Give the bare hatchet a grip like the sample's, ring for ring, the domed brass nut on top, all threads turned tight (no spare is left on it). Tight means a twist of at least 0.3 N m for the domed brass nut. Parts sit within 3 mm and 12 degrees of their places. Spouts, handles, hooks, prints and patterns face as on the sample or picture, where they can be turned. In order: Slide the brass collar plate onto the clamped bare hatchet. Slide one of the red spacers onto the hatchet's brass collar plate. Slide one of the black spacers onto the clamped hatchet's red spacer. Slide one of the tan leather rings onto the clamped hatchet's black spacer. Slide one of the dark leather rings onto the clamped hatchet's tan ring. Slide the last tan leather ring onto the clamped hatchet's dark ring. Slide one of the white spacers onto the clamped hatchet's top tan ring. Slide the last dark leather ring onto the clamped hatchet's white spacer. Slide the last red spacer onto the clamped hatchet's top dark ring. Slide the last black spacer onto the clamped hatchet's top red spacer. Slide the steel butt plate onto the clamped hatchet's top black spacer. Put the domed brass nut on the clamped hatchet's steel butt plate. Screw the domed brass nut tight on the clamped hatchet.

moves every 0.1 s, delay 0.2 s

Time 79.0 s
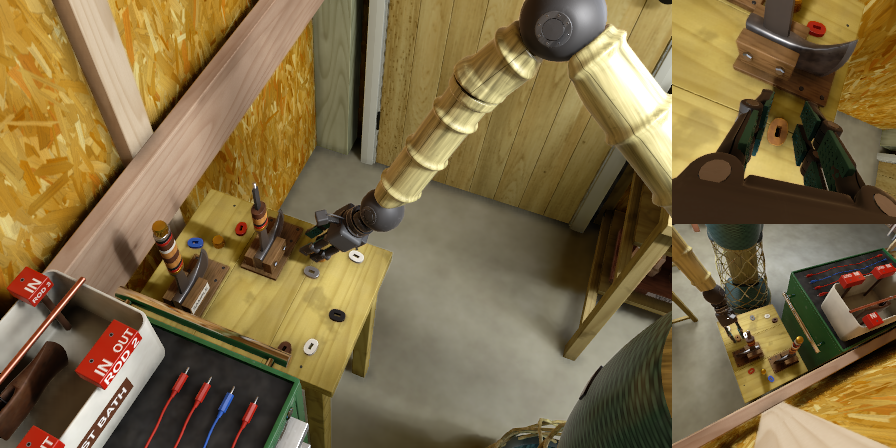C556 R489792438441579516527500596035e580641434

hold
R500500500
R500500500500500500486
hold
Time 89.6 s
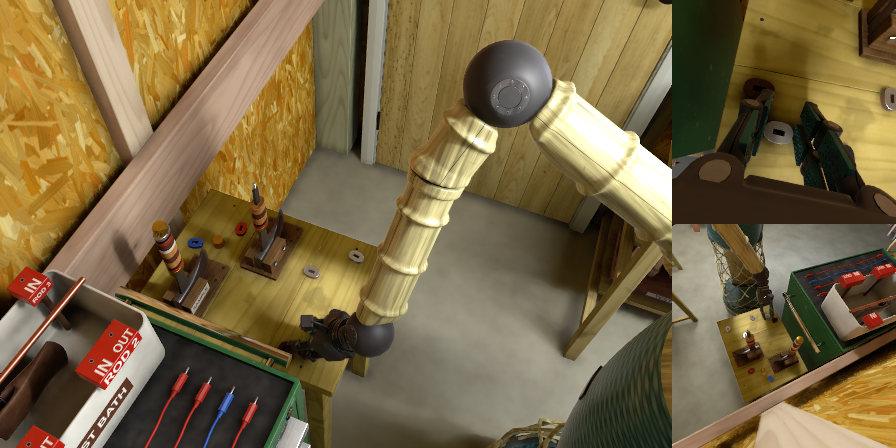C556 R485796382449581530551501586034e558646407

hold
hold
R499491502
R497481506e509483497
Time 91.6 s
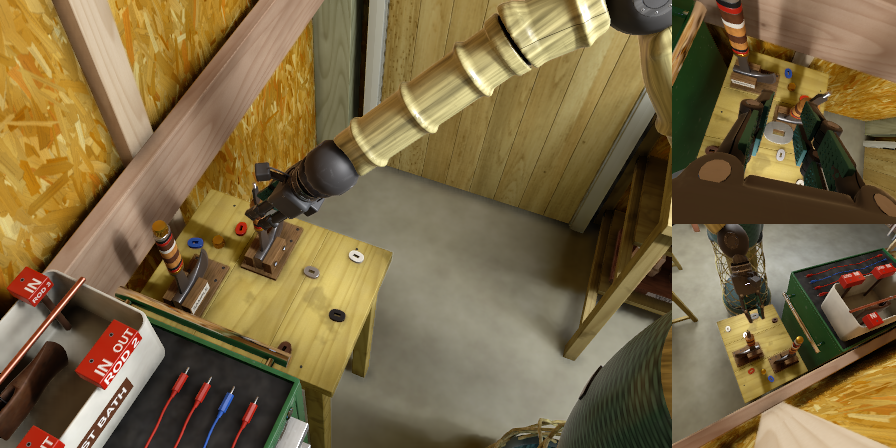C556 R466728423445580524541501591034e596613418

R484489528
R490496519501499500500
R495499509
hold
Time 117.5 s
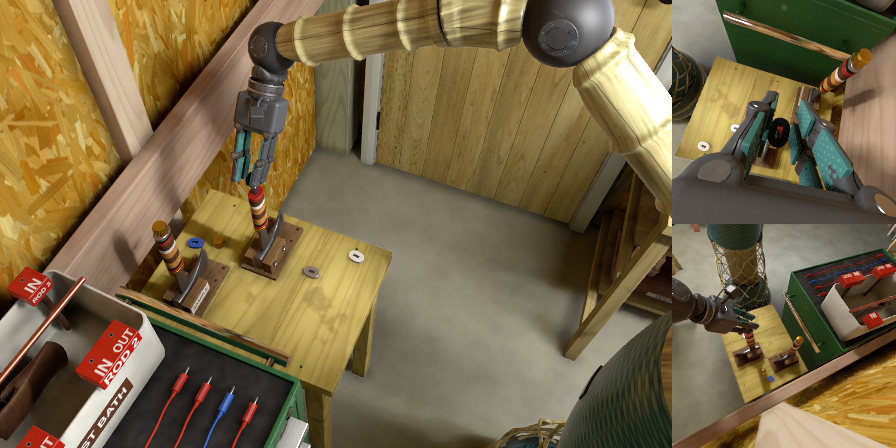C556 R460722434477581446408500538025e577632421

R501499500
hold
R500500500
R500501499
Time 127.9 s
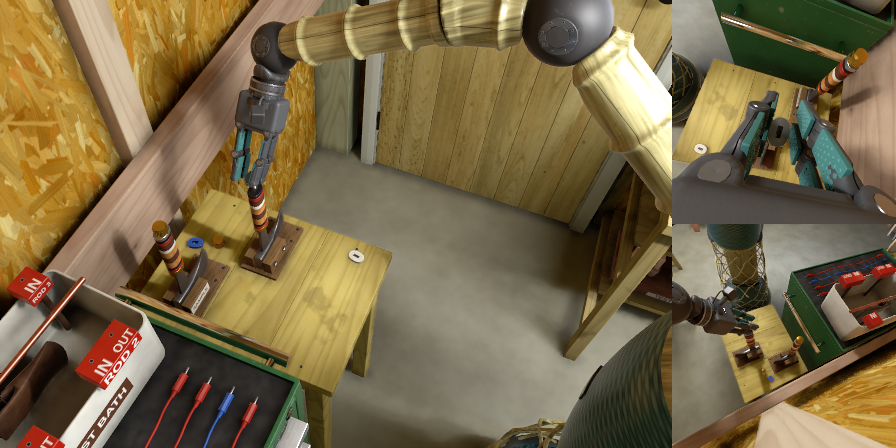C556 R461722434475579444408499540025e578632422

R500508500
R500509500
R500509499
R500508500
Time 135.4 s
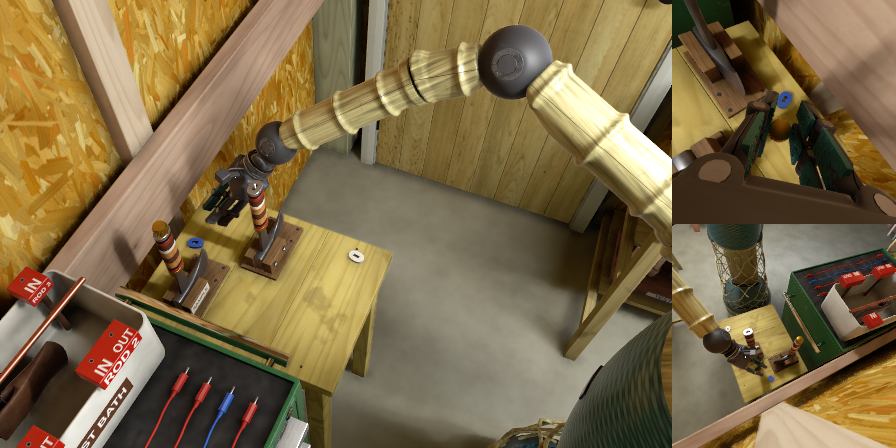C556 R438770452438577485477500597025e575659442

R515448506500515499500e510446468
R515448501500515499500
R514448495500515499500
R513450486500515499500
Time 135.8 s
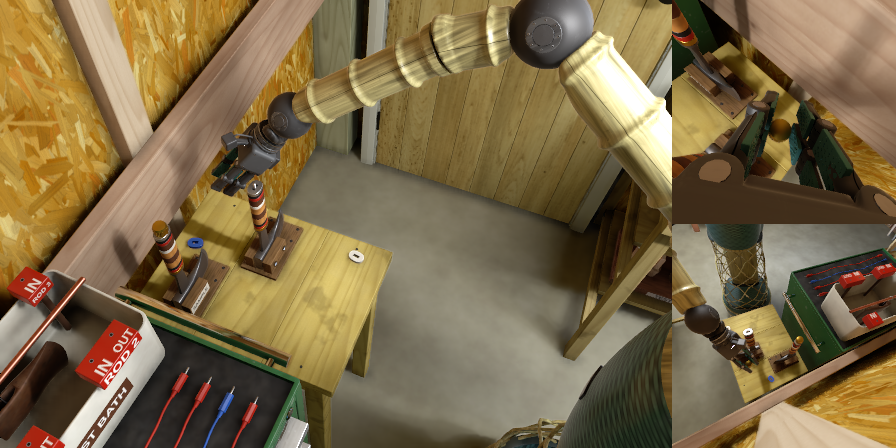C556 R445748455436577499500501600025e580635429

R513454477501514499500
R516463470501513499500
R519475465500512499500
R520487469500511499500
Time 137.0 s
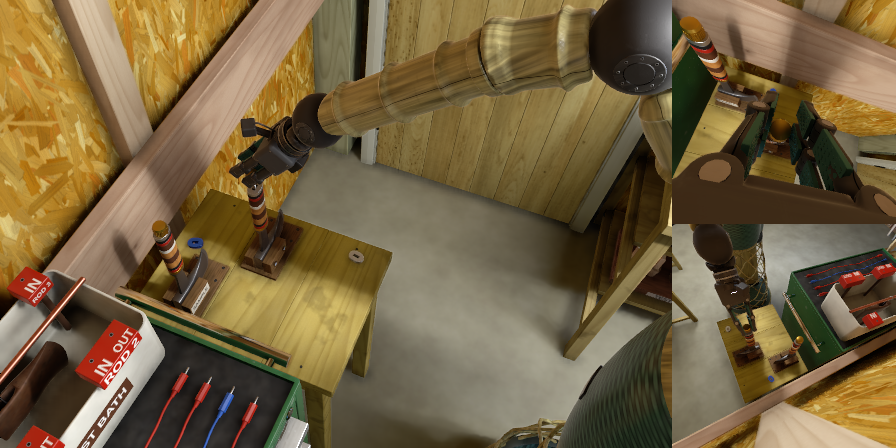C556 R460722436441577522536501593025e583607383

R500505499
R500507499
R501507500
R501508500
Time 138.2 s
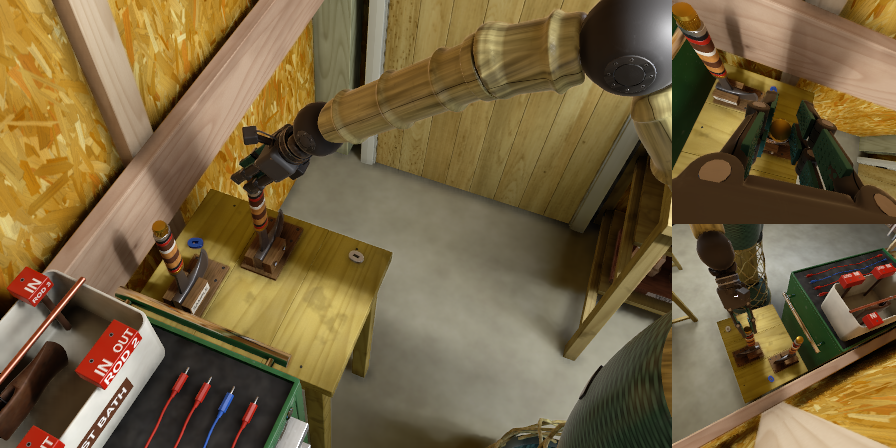C556 R460727436441578522536501593029e581609384

hold
R500500500499499499500
R500500500499498496500
R500500501498496493500e496503499
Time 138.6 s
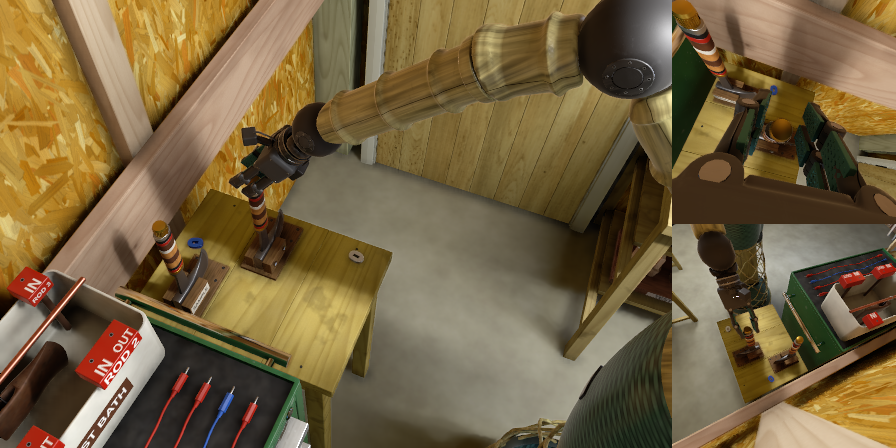C556 R460727436442578522536501593040e580609384

R500499500496493489500
R501500501496491486500
R502501502496491485500
R501502500496491484500
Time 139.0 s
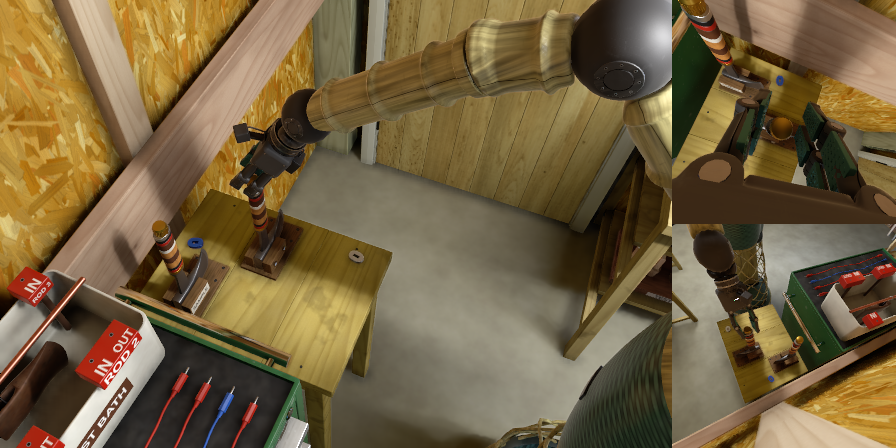C556 R460727436453587513527500596040e578611385

R500502499497491484500
R501503499498491485500e486516507
R501502499499491485500
R502502500499491484500
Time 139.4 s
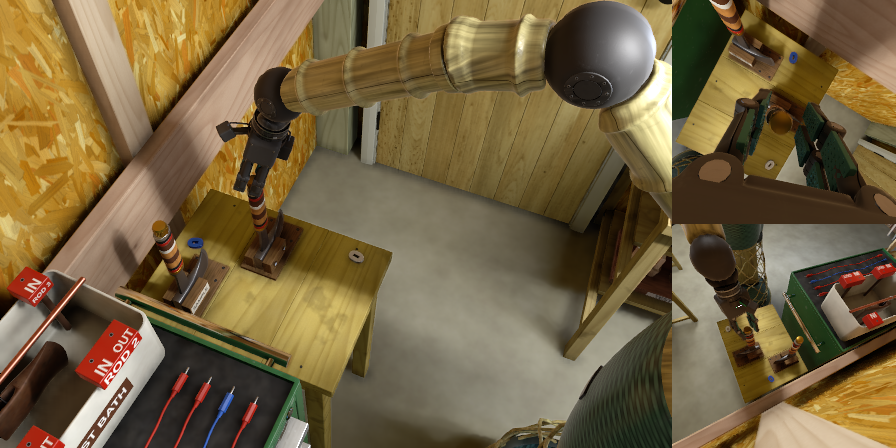C556 R461728436473596503513501599040e572618388

R501503499499491485500e483521506
R501503498500492487500
R501503499500495491500
R500501499500497495500
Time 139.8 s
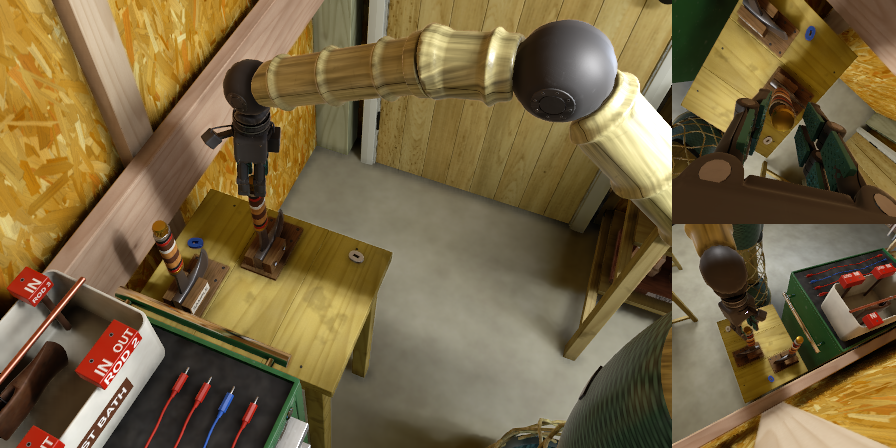C556 R462729435495600500500500600040e566626389

hold
hold
R501500500
hold
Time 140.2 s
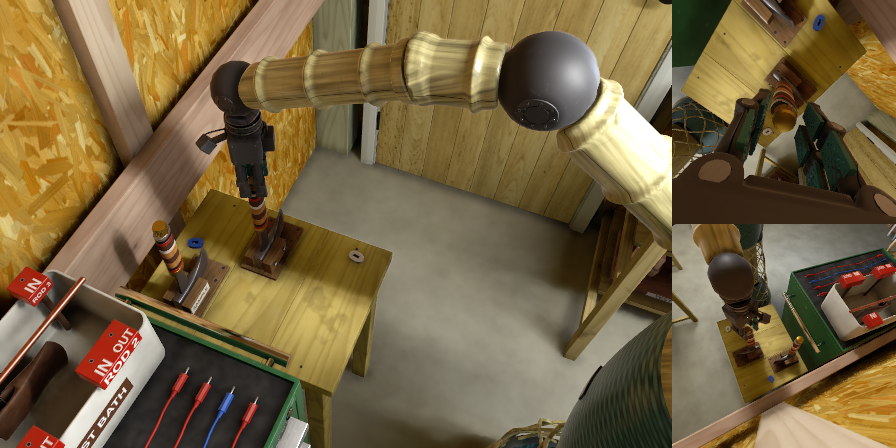C556 R462729435500600499497501600040e564628390

R500500500500496500495
R500500500500489500500
R500500499500476500500
R500500499500459500500
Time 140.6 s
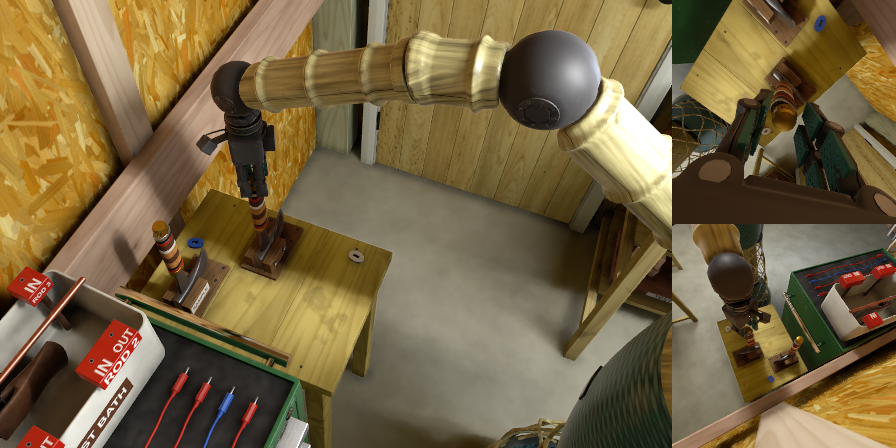C556 R462730435500600499489501599035e564628391

R500500499500449500500e510500528
R500500500500447500500
R500500500500447500500
R499499499500447500500
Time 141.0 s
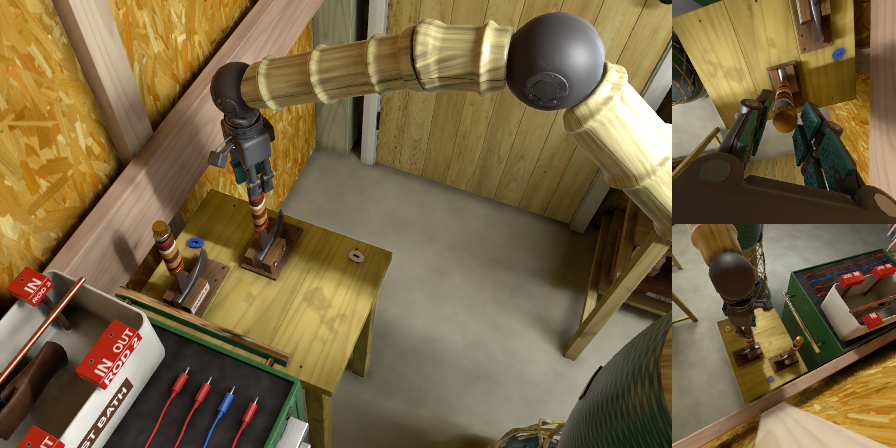C556 R462730435500600500428500569035e568628401

R499499499499447500500e510506529
R500500500499447500500
R501501500500447500500e509509528
R500500499500447500500
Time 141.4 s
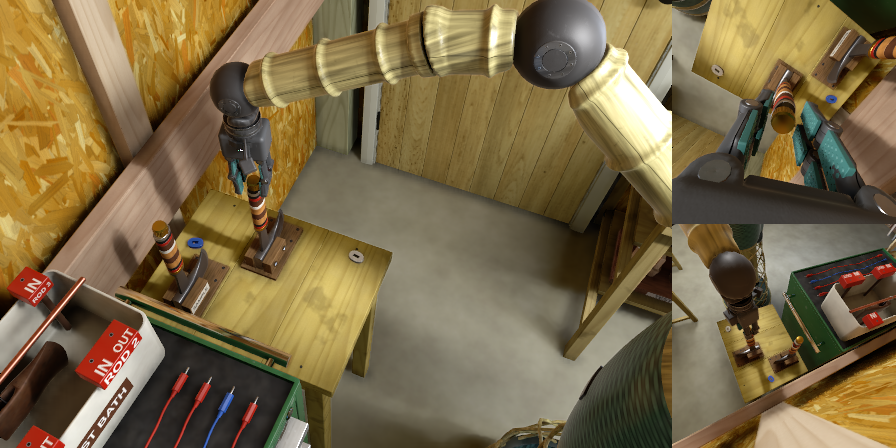C556 R462730435500600500400500495035e572630412

R499499499500447500500
R500499499500447500500
R500500499500447500500e507513524
R500500500500447500500
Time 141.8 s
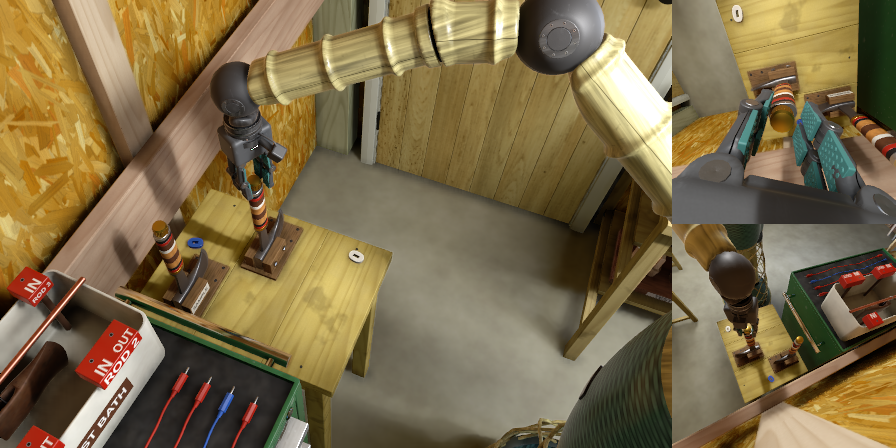C556 R462729435500600500435500424035e575635422

R500500500499447500500
R500500499499447500500
R500500499500447501500e505516520
R499500499500446501500
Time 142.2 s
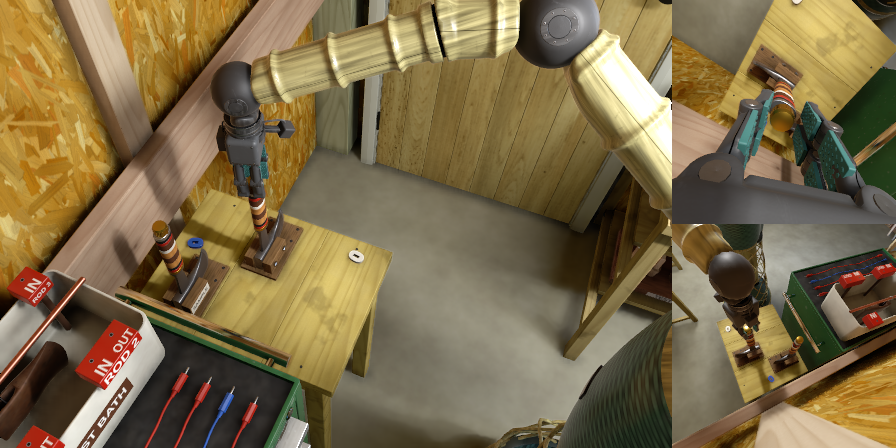C556 R462729435500600499510499400035e578641431

R500500500500447500500
R500500499501447500500e502515515
R500500499501447500500
R500500500500447500500
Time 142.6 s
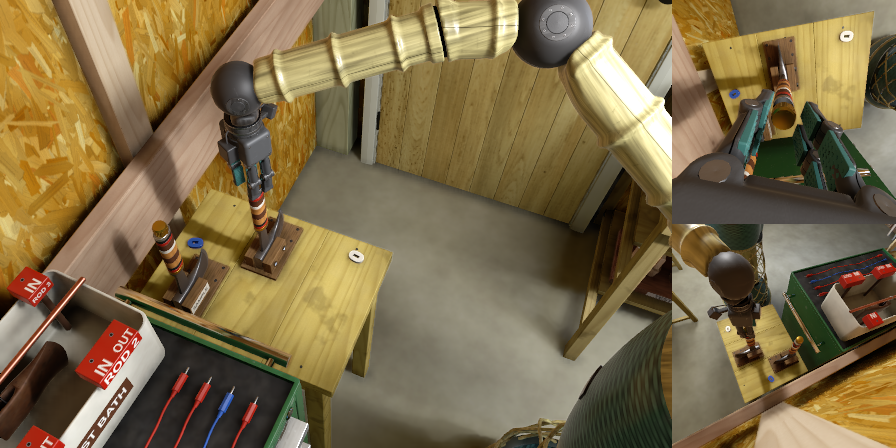C556 R462729435500600499579500439035e580647439

R500500500500447500500e502516513
R500500499500447500500
R500500500500446500500
R499500499500446500500e501515509
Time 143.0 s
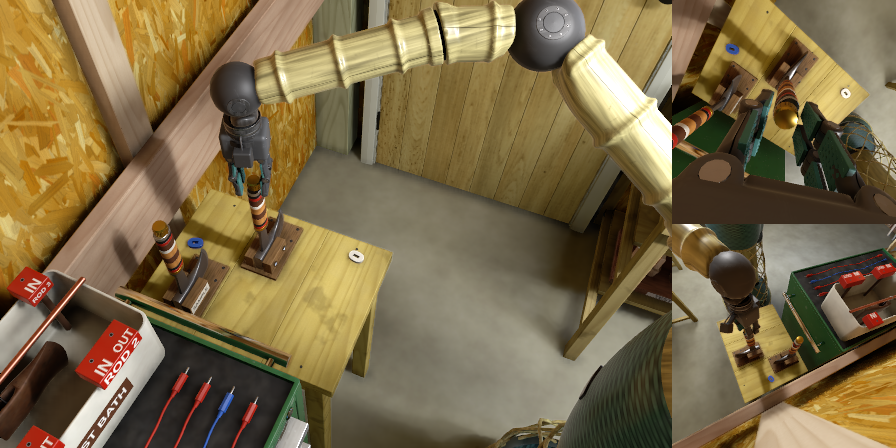C556 R462729435500600499599500515035e580654444

R500499499500458500477
R500500500500479500500
R500500500500498501500
R498500498500510501500
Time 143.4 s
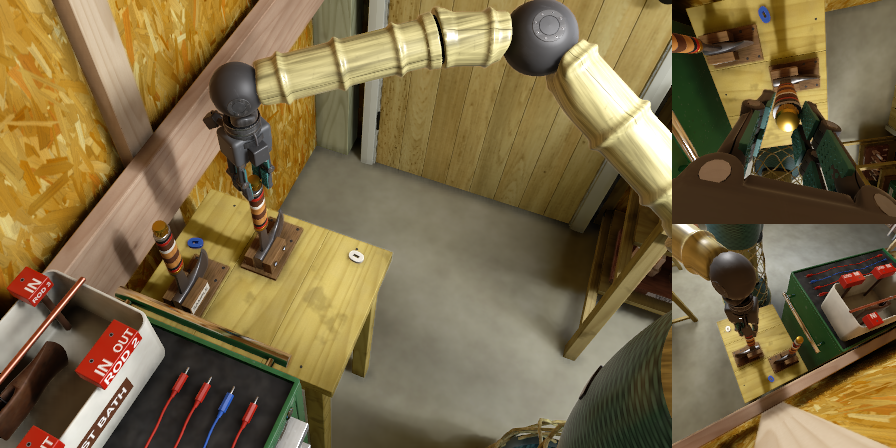C556 R463730436500600499574500568024e581658447

R498500498500524500500
R498500498499540500500e499492494
R498500498499550501500
R498501498500553500500e499487490
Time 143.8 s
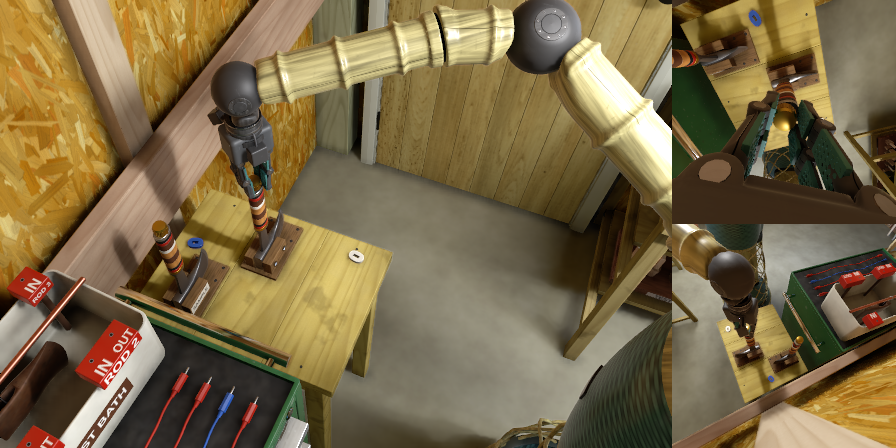C556 R462730436500600499592500539024e581656445

R499501498500554500500
R499501498499555501500e499485489
R499501498499556500500
R500501498500556500500e498486487
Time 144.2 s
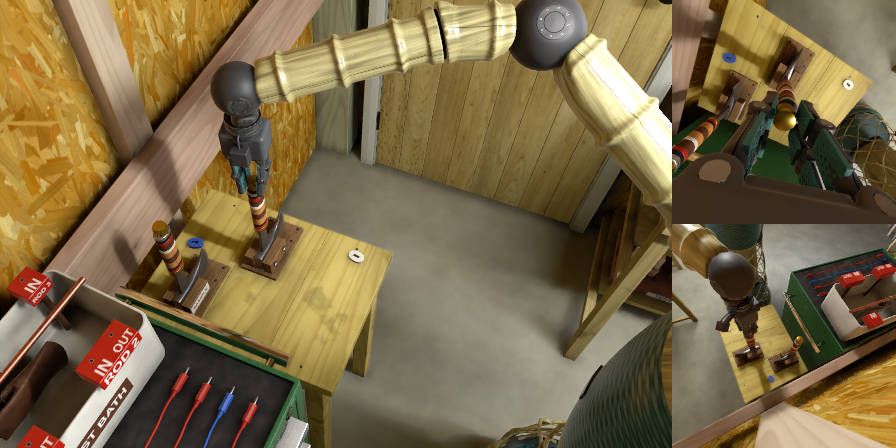C556 R462730435500600499592500461024e580650441

R500501498500556500500
R500501498500556500500
R501501498500556500500e496484483
R501501498499556500500
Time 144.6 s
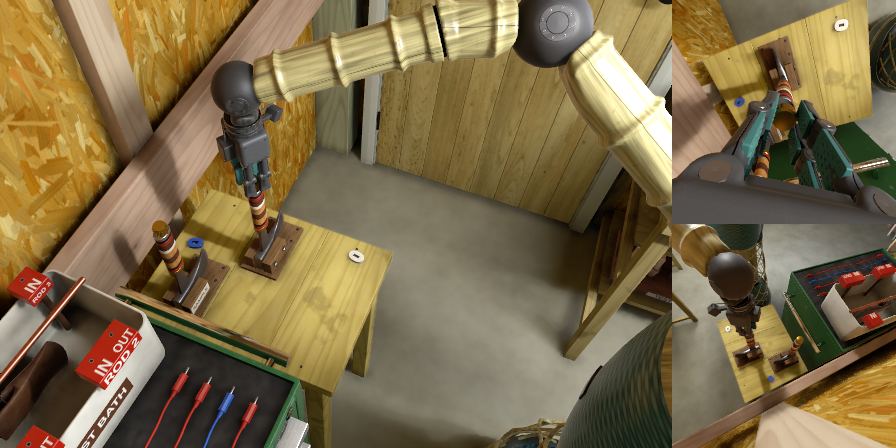C556 R462730436499600499533500406024e578643434

R501501497499556500500
R501501497500556499500e494486478
R501501497500556499500
R501501497499557500500
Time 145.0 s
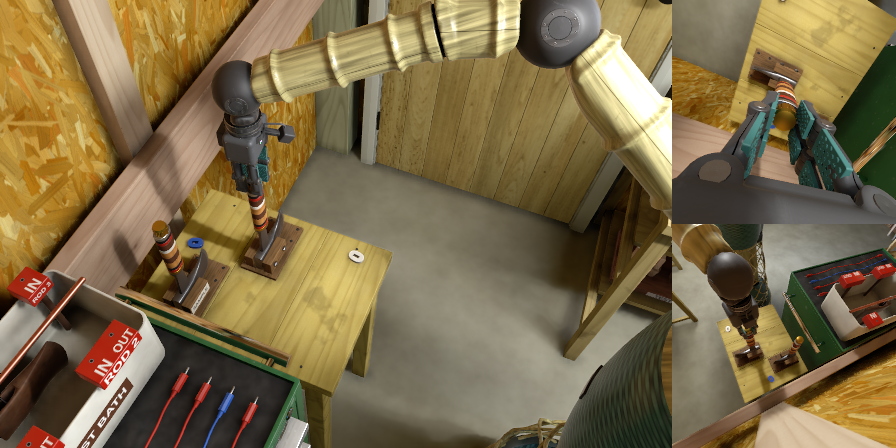C556 R462730436499600500452499412024e576637426

R501501497499556500500e493489476
R501501497500556499500
R501501497500556499500e492491474
R501501497500556500500
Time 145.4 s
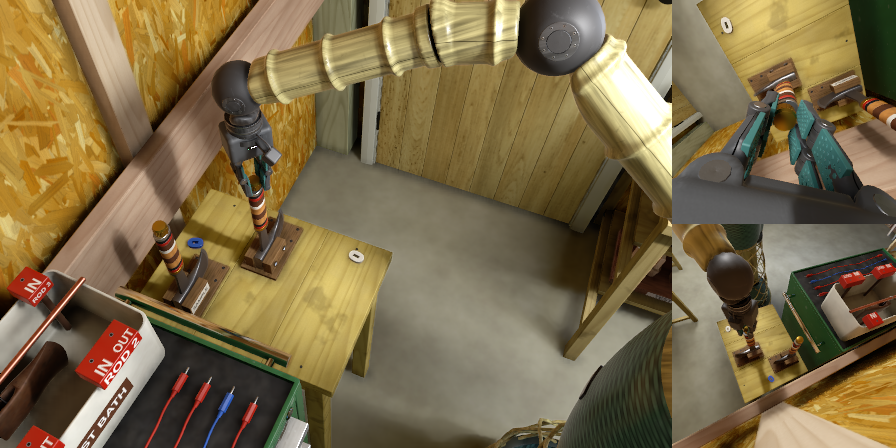C556 R462730436499600500403499476024e573632415

R501501497500556499500
R501501497500556499500
R500501497500556499500e490496472
R500501498500556499500
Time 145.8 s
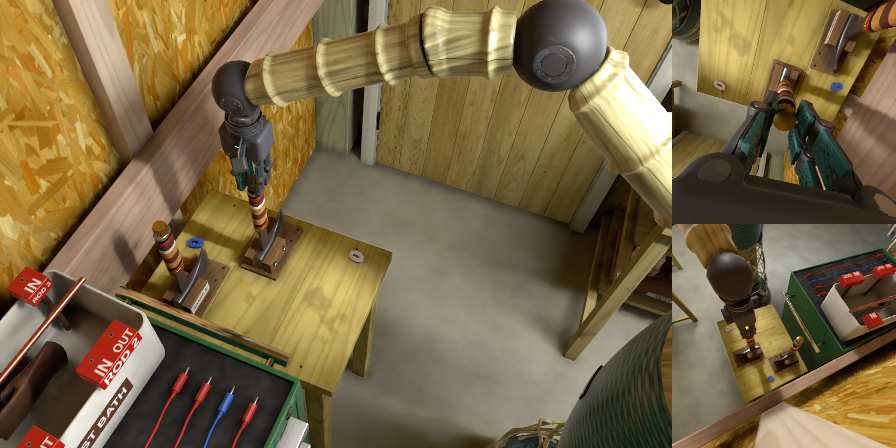C556 R462730436499600500417499556023e569628404

R500501498500548499500
R500501498500527499500
hold
hold
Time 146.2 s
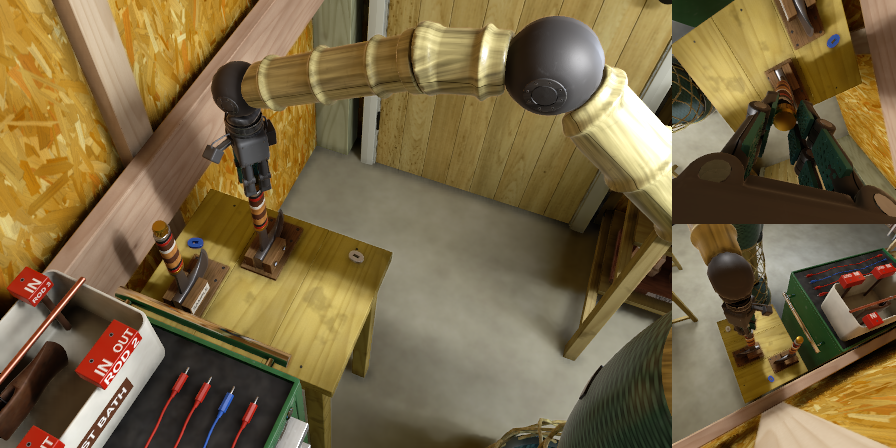C556 R462730435500600500467500594023e566627394

R500501499499493500511
R500501499499483500500
R500500500500467500500e507502519
R500499501500453500500
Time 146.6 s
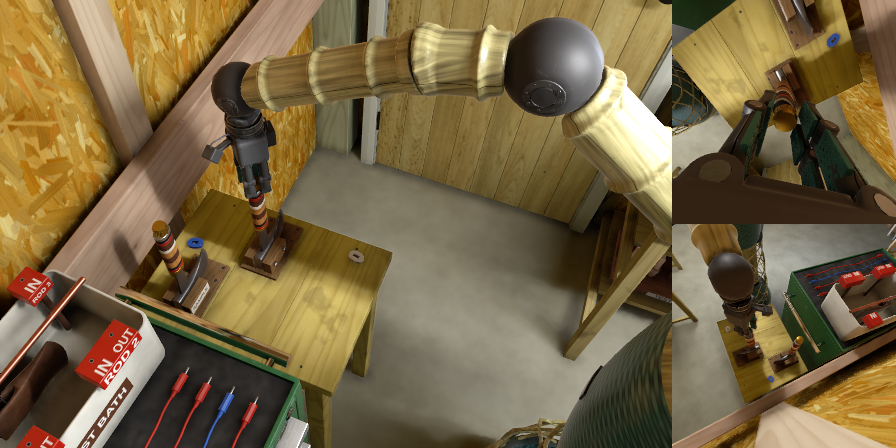C556 R462730435499600499456500590034e566628396

R500499500500446500500
R500500500500445500500e510504529
R500500499500445500500
R500500500500446500500
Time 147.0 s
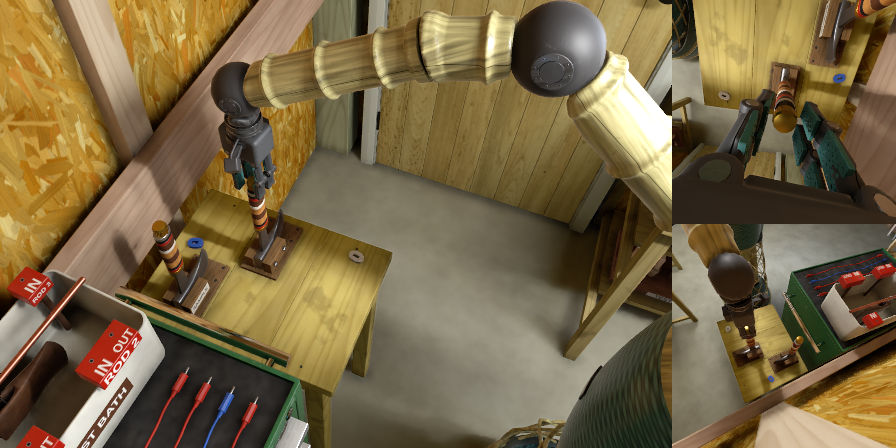C556 R462730435500600500406500533035e571629407

R500500500500445500500e509510527
R499499499500446500500
R500500499500446500500
R500500499500445500500e507513526
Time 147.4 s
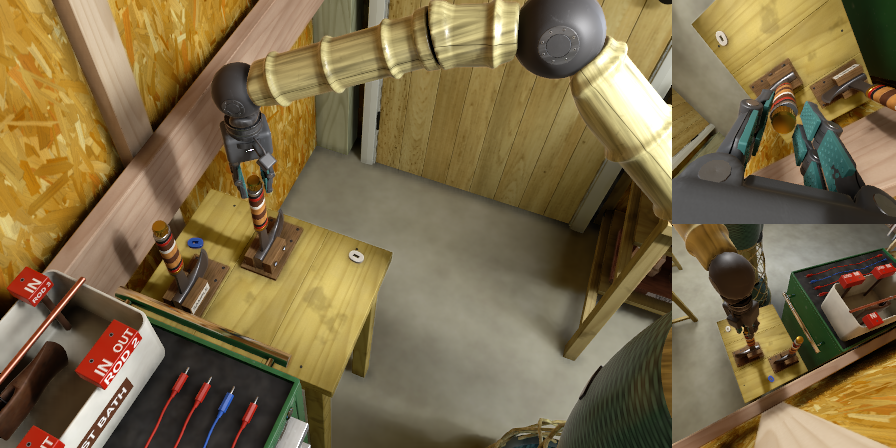C556 R462730435499600500412499453035e574633419

R500500499500445500500
R500500501500445500500
R500500500500445500500
R499499499500446500500e505517521
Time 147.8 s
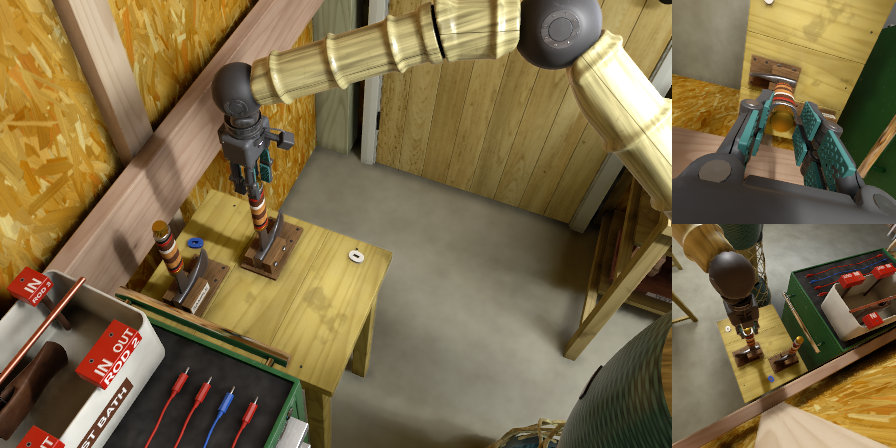C556 R462730435499600500476500403035e577638429

R500500499500446500500
R500501500500445500500
R500500499500445500500e503516516
R499499498500446500500
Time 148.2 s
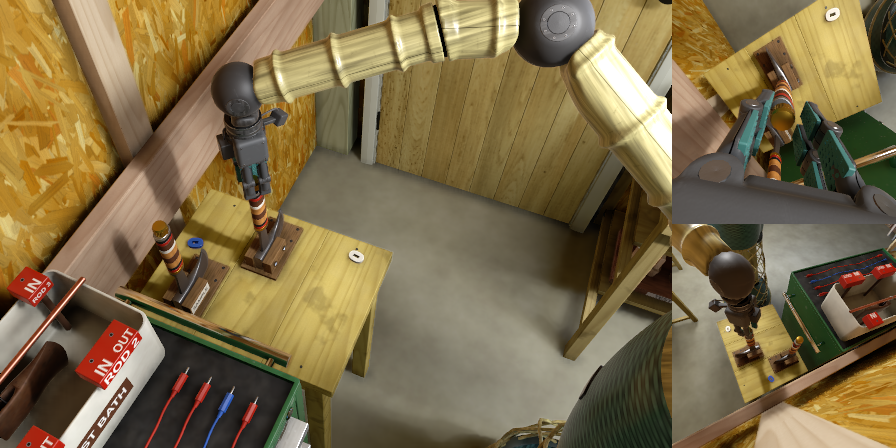C556 R462730435499600499555500417035e579645437

R500500500500447500500
R500500500500447500500e502517513
R500500499500448500500
R500500500500448500500
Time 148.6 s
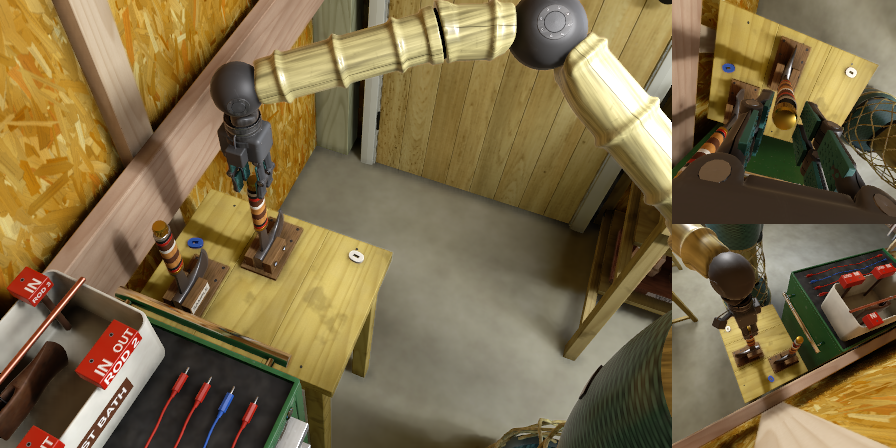C556 R462730435500600499599500483035e580652443

R500500500500448501500e501513510
R500500499500448501477
R500500500500463500500
R499500499500483500500
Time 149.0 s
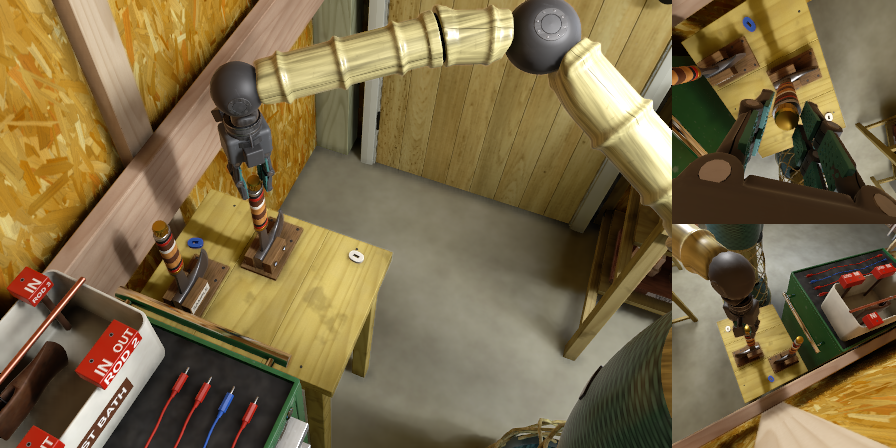C556 R462730435500600499581501558029e581658447

R498500498500501500500e500503501
R499500498500513500500
R499500498500528500500
R499500498500543500500
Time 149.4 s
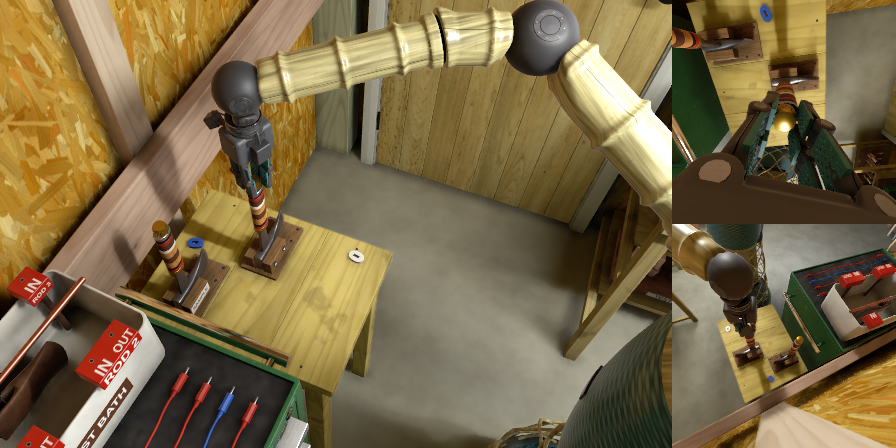C556 R462730436500600499577501563023e581659447

R499500498500551500500e499487491
R499500498500553500500
R499500498499554500500e498487490
R499500498499555500500
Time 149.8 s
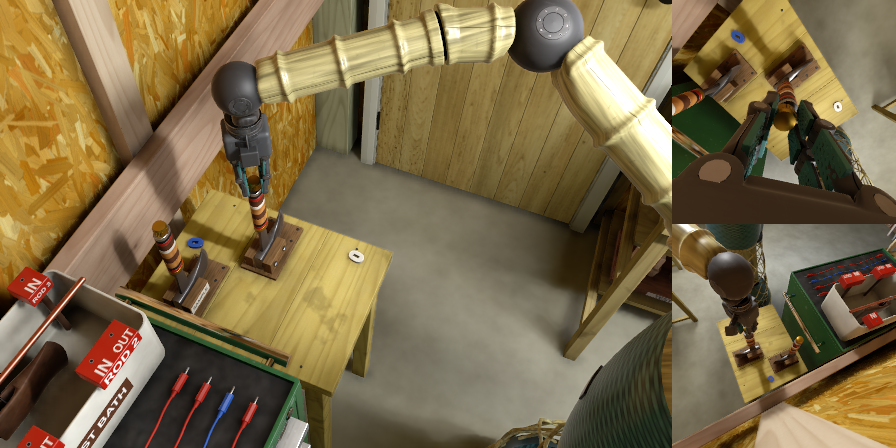C556 R462730436500600499600500498023e581653444

R499500498500556500500e498485487
R500500498500556500500
R500500498499556500500
R500500498499556500500e496485484
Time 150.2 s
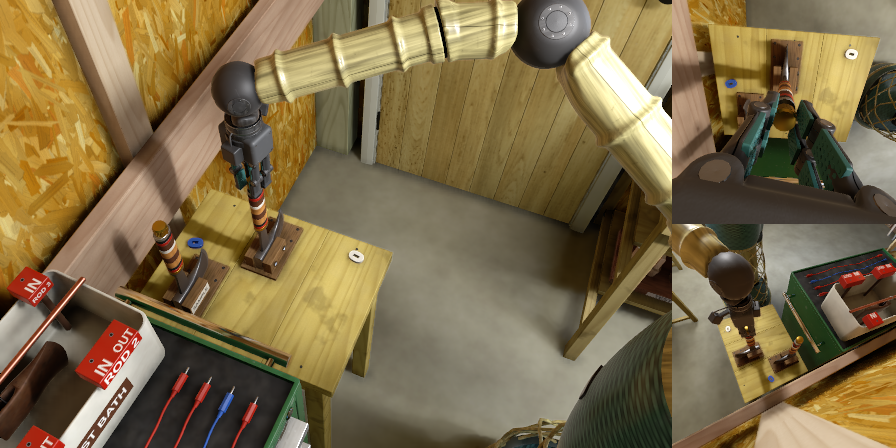C556 R462730436499600500566500425023e580646438

R500500498499556500500
R501500498499556499500e496486482
R501500498499556499500
R501500498499556500500
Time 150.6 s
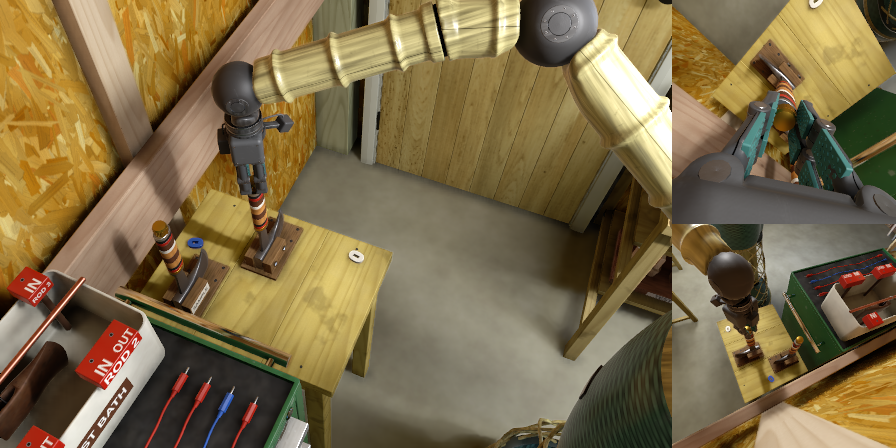C556 R462730436499600500489500401023e578640431

R501501498499556500500e494488480
R501501498499556500500
R501501498499556500500
R501501498499556500500e493489476
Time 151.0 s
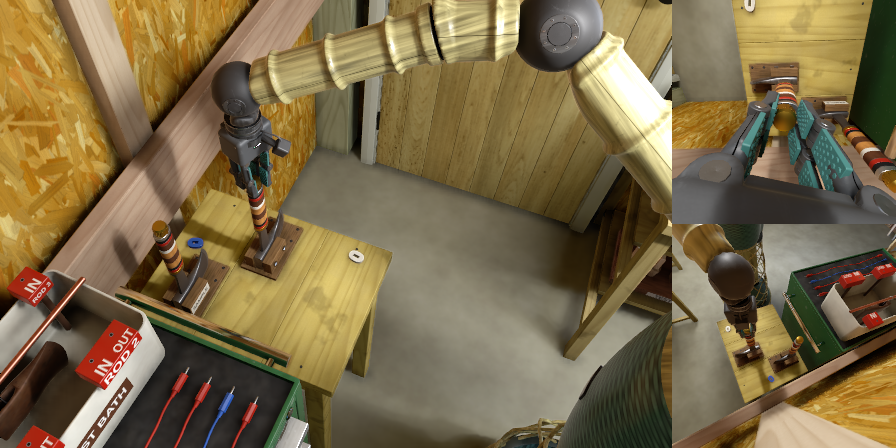C556 R462730436499600500419500441023e575634421

R501501498500556500500
R501501498500556500500e492491474
R501501498500556500500
R501500498500556500500
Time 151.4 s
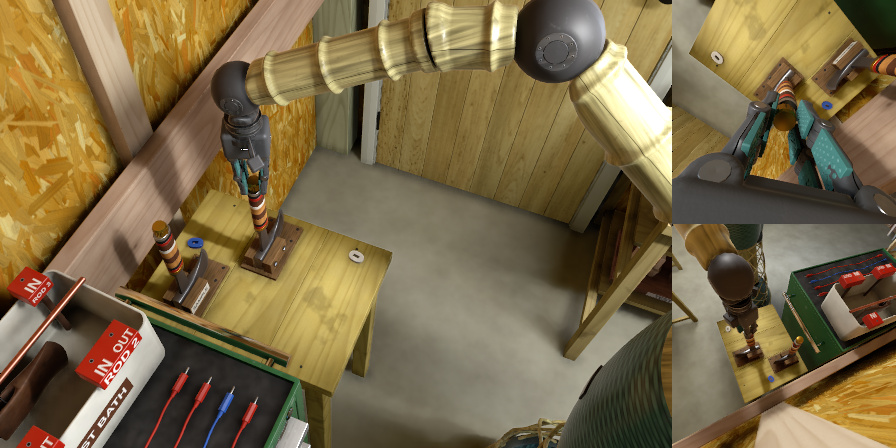C556 R462730436500600500402500520023e571630410

R501500499500556500500e491495472
R501500499500556500500
R501500499500544499500
R500500499500522499500
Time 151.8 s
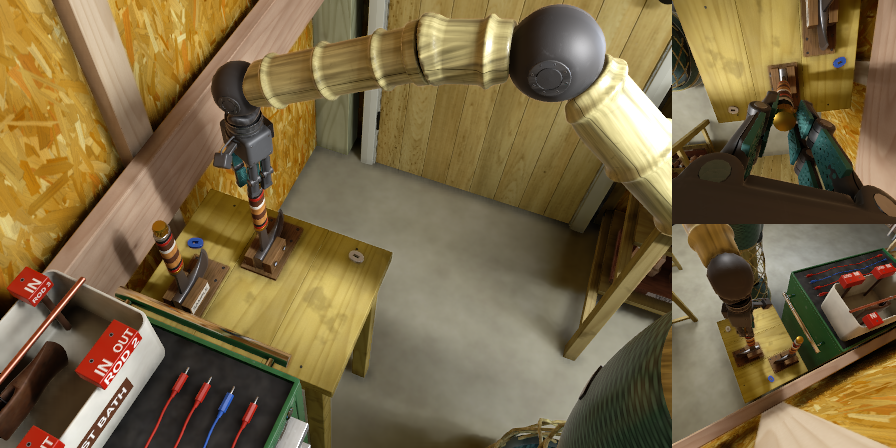C556 R462730435499600499449500586023e567628399

hold
hold
R500500499500493500512
R500500499500482500500
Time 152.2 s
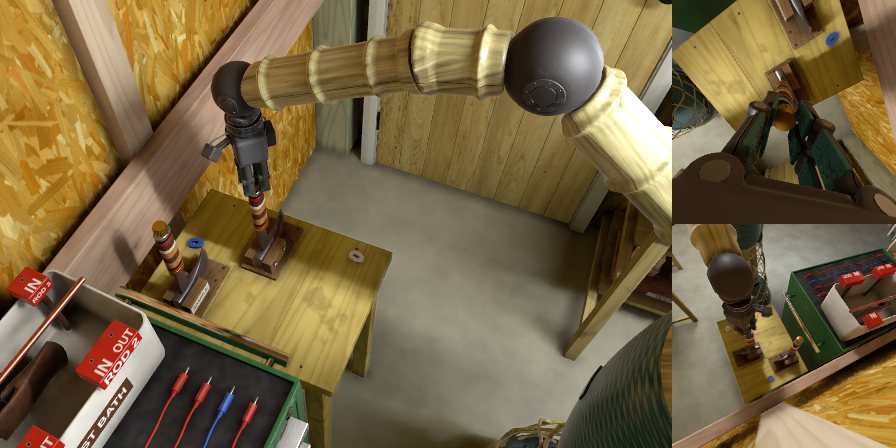C556 R462730435499600499466500594023e566628395

R500500500500466500500e507502520
R500500501500453500500
R500500501500447500500
R500499499500445500500e510505528
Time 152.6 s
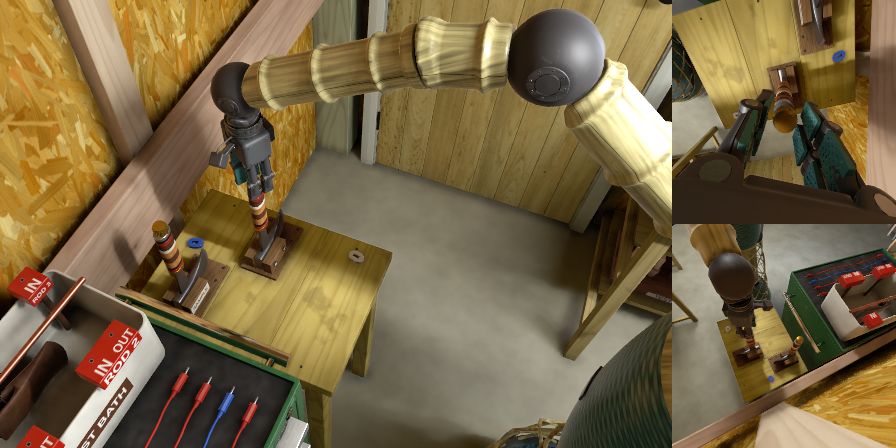C556 R462730435500600499426500567035e569628403

R500499498500446500500
R500500500500446500500
R500500500500445500500e509510528
R500500499500445500500
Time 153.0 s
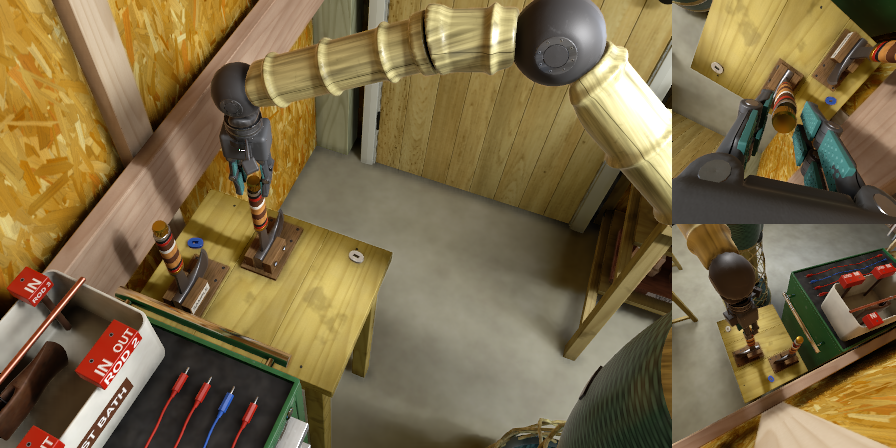C556 R462730435500600500400500491035e573631414

R500500500500445500500
R499500499500445500500e507513525
R499500499500445500500
R500500500499445500500
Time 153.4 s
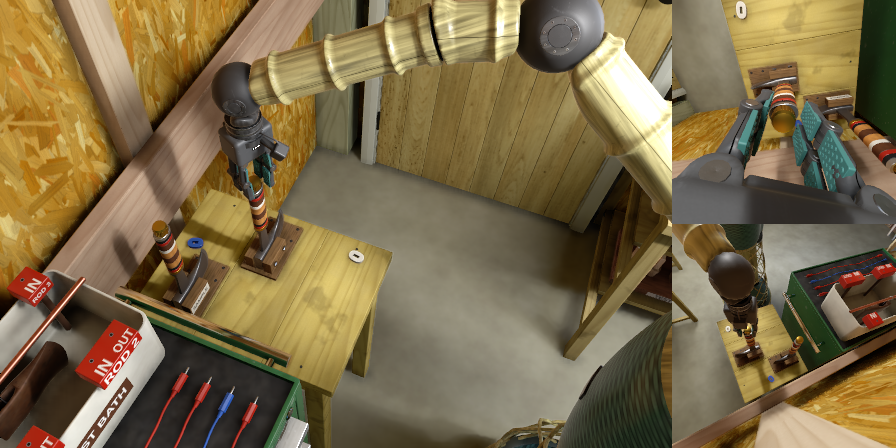C556 R462730435499600500440500420035e576636425

R500500499499446500500
R500500499500446500500e505517520
R500500499500445501500
R500500500500445501500
